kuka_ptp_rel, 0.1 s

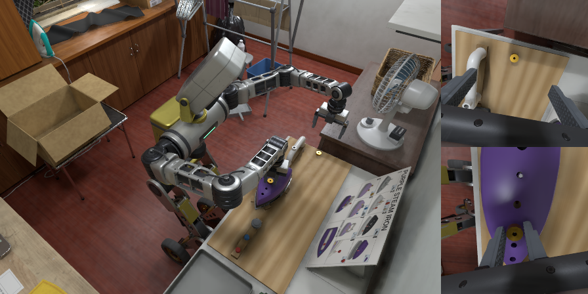R joints 103 3 -99 94 -78 81 162, 366 66 96, 0 0 -100, 95 30 0, 28. L joints 96 64 -81 86 92 -105 -69, 462 394 171, 0 0 -100, 100 -2 0, 110. Torso joints 330. Base. Camera 602 -630 1065, -39 56 -74, 82 57 0

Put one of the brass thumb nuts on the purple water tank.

R: PTP_REL {A1 -0.51, A2 0.12, A3 0.68, A4 0.07, A5 -0.52, A6 0.65, A7 -10.72}
R: GRIP(37.7)
L: PTP_REL {A1 0.01, A2 0.02, A3 0.01, A4 0.05, A5 0.01, A6 -0.01, A7 0.03}
